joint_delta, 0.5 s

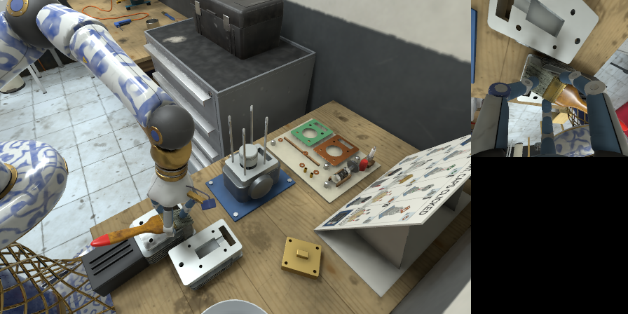R joints 0 61 -62 90 44 71 112, 408 -312 106, -24 3 -97, -97 5 24, 45, tips 0 -28 147, 30 10 149, -30 11 148. Torso joints 578. Base. Camera 384 -653 622, 35 58 -73, 83 -56 -4

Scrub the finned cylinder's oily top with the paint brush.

R491451480644488427409484t500506499i473496490m527495490 B500500500
